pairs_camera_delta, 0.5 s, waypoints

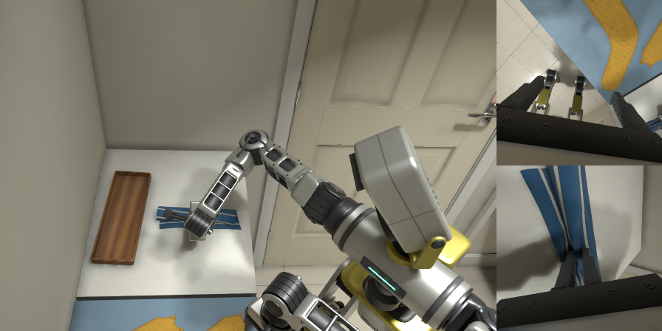R -156 164 1454, -11 5 99, 2 -100 5, 13. L 42 368 945, -9 71 70, -66 -57 49, 110. Base. Camera 1170, 9 -71 -70

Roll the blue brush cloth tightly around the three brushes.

R: position x=+1 y=-5 z=-11 rotation rx=-0.7 ry=+0.2 rz=-0.4 grip=+1 | L: position x=+0 y=+0 z=+0 | base forward=+0 left=+0 turn_left=+0.0
